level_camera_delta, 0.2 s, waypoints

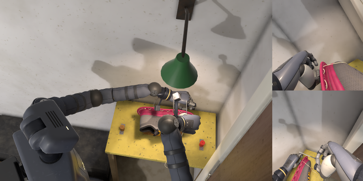R 227 1042 559, -1 80 60, 99 9 -11, 0, tips 17 40 107, 20 51 108, 7 44 69, -10 41 61, -22 40 56. L 292 1270 722, 53 83 -15, -83 55 13, 5, tips 17 -32 106, 18 -62 108, 7 -43 74, -10 -40 66, -21 -39 59. Base. Camera 1487, 1 83 55, 100 -1 0

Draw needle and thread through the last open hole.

R511551508486500502500t502504498i500495497m500500500r500500500l500500500 L500500500500500500501t500500500i500500500m500500500l501500499 B500500500
